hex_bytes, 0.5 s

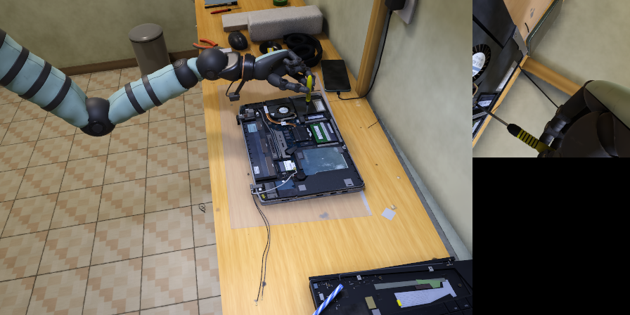R 132 491 684, 75 18 -64, 65 1 76, 4, tips 15 36 124, 21 55 125, 5 54 125, -12 43 56, -28 40 51. Base. Camera 610, -6 73 69, 100 8 0

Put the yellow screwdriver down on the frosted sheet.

8018047FD90680882BFFF800800800800800800800800800800800800800800800800800800
